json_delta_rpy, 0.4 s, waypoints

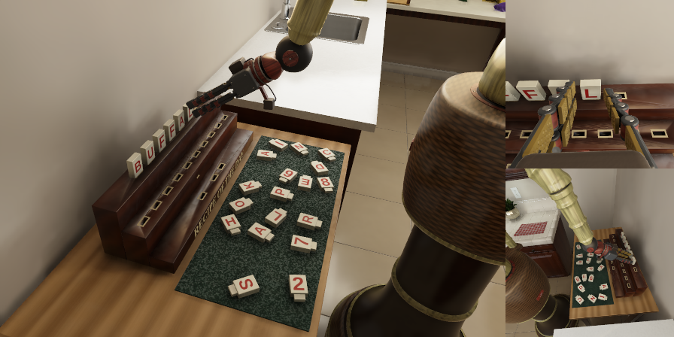R 682 322 193, 76 29 -58, 35 -94 -1, 42. Camera 76 970 645, 45 -67 -60, -81 -59 5

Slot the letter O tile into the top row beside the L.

{"arm": {"position": {"x": -61.1, "y": 15.6, "z": -4.1}, "rotation": {"roll": -8.6, "pitch": 16.0, "yaw": 8.8}}}
